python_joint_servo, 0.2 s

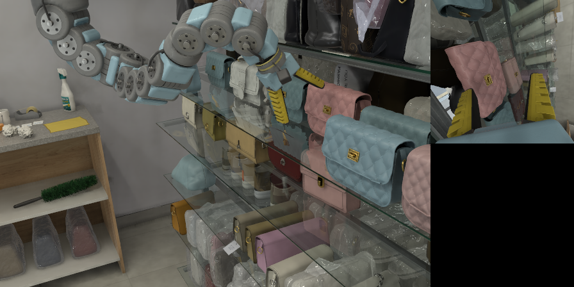R joints 34 22 26 16 62 -38 -133, 558 -540 1386, 56 0 -83, -83 0 -56, 92. Torso joints 535. Base. Camera -52 -1539 1712, 33 88 -33, 92 -38 -10
arm.servo_j([0.599, 0.385, 0.459, 0.282, 1.076, -0.670, -2.323])
arm.gripper.move(0.092)
torso.move(0.535)
base.move(0.000, 0.000, 0.000)

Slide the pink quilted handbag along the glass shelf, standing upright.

arm.servo_j([0.599, 0.383, 0.458, 0.283, 1.087, -0.665, -2.316])
